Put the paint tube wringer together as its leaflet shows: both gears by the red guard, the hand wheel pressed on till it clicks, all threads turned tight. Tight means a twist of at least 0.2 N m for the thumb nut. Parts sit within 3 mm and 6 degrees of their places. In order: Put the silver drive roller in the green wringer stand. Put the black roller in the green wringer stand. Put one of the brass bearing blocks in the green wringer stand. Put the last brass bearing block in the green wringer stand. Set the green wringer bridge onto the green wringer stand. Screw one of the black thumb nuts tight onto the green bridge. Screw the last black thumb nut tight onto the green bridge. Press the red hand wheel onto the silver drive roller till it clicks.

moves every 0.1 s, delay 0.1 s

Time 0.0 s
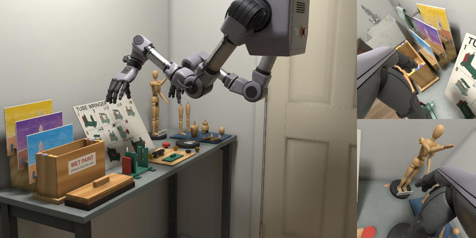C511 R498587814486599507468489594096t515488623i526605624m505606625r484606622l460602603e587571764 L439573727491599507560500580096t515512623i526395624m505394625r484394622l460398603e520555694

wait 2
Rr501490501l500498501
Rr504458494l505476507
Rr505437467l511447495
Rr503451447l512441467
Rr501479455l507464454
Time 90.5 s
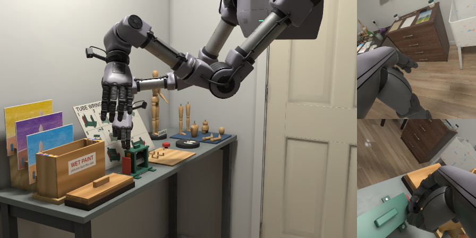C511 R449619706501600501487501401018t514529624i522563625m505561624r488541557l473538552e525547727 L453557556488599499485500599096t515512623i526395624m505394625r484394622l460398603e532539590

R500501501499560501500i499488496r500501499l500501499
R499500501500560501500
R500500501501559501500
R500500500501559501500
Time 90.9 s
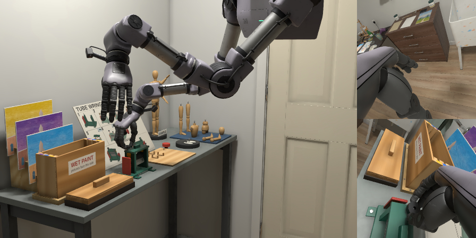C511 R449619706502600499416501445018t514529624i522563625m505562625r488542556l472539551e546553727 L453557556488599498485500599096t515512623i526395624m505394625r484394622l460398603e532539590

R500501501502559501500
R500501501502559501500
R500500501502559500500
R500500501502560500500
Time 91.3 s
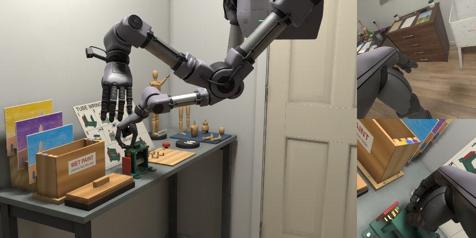C511 R449619706501600498404501527018t514529624i522563625m505562625r488542556l472539551e552558709 L453557556488599498485500599096t515512623i526395624m505394625r484394622l460398603e532539590

R500501501502560500500
R500500501502560499500
R500500501501561499500
R500500500501561499500
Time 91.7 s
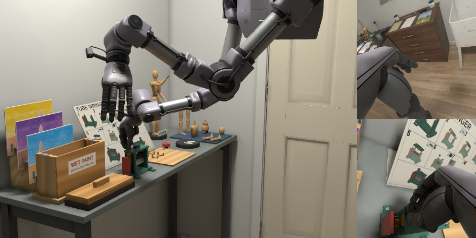C511 R449619707500600498458501591018t514529624i522563625m505561624r488542556l472539551e540558693 L453557556488599498485500599096t515512623i526395624m505394625r484394622l460398603e532539590

R501500500501561499500
R501500500501561498500
R501500501500561498500
R501500501500561498500
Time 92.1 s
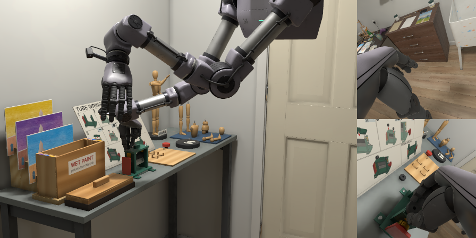C511 R449619707499600499543501590018t514529624i522563625m505561624r488542556l472539551e517549687 L452557556488599498485500599096t515512623i526395624m505394625r484394622l460398603e532539590

R501500500500550498500
R501499500500527498500
R501499500499508499500t505520494l500501500
R501500500
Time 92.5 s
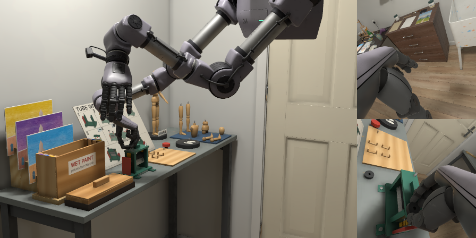C511 R449619707500600501589500545018t514529624i522563625m505561624r488542556l472539551e499536688 L452557556488599498485500599096t515512623i526395624m505394625r484394622l460398603e532539590

hold
R501499501500499500500t501511497i499493498m500497499
R500499501500496500500t499501500i500499500m500499500
R500498501500484500500t499500500i500501500m500501500
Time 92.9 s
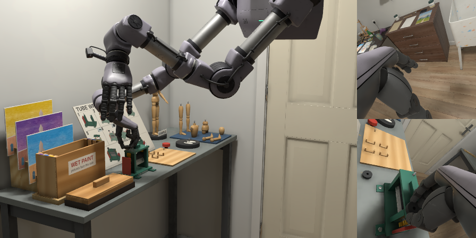C511 R449619706500600500590500544018t515529624i522563625m505561624r488542556l472540551e499536688 L452557556488599498485500599096t515512623i526395624m505394625r484394622l460398603e532539590

R499496501500463500500t499500500
R499496501500447500500i500501500m500501500
R499498500500441500500t500499500i500501500m500501500
R499500499500441501500t500497500i500503500m500503500
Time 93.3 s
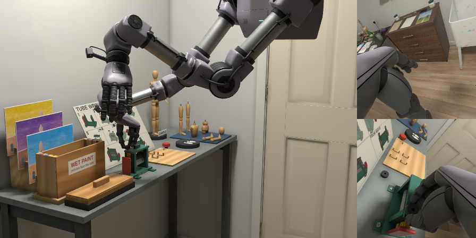C511 R449618707500600499560500580022t515527625i522564625m505563625r488542556l472540551e511545687 L453557556488599498485500599096t515512623i526395624m505394625r484394622l460398603e532539590

R501501499500439501500t500497499
R501501500500439501500i500502500m500503500r500499502l500499502
R500500500500439501500t501500500m500502500r500499505l500499504
R499500500500439501500i500501500m500502500r500499505l500499504
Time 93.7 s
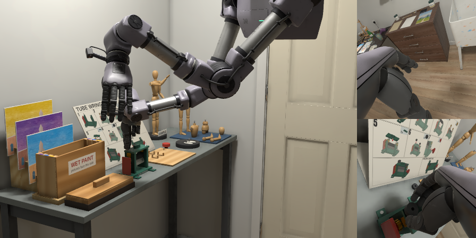C511 R449618707501600499479501598027t515524624i522567625m505566625r488542556l472540551e534556691 L453557556489599498485500599096t515512623i526395624m505394625r484394622l460398603e532539590

R499500499500439501500t500501500r500499506l500499505
R499500499499441501500r500499505
R500499500498440501500r500499504l500499503
R500499500498440501500l500499502
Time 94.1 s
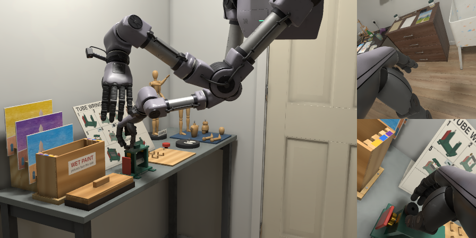C511 R449618706502600501412501548028t515525624i522568625m505568625r489540564l473539557e550559703 L453557556488599498485500599096t515512623i526395624m505394625r484394622l460398603e532539590

R500499500499442501500r500500501
R499500499498442501500
R499499500498443501500
R499499500498443500500
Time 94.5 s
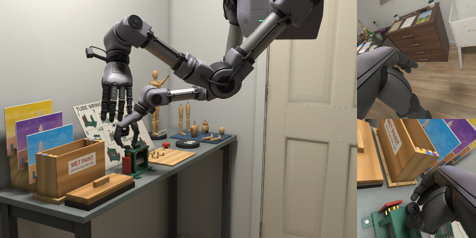C511 R449618706501600501406502465028t515525624i522568625m505568625r489540566l473538559e550555722 L453557556488599498485500599096t515512623i526395624m505394625r484394622l460398603e532539590

R499499500498441500500
R499498500498441500500
R499498501498440499500
R499498500498439499500
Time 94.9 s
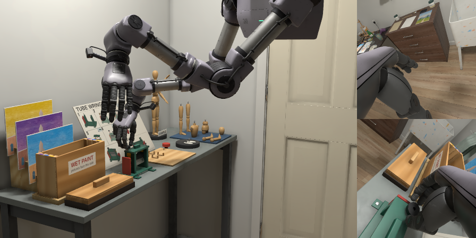C511 R449618706500600502462501407028t515525624i522568625m505568625r489540566l473538559e534549730 L453557556488599498485500599096t515512623i526395624m505394625r484394622l460398603e532539590

R498498499499440499500
R499499499499443499500
R500500498500453498500
R500501499500463498500
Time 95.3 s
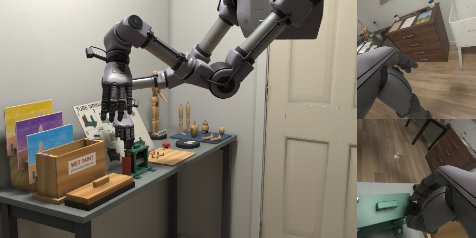C511 R449618707499600500545500411028t515525624i522568625m505568625r489540566l473538559e509542716 L453557556488599498485500599096t515512623i526395624m505394625r484394622l460398603e532539591

R500503499501466499500
R499502498500474500500
R499500498500487499500
R501499500501496499500
